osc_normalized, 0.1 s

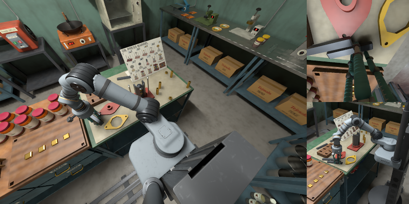R 495 315 28, 1 1 -100, -59 -80 -1, 42. Base. Camera -1 129 746, 46 -31 -83, -56 -83 0

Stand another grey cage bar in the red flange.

[-0.020, 0.013, -0.001, -0.001, 0.000, -0.015, 0.38, 0.000, 0.000, 0.000]
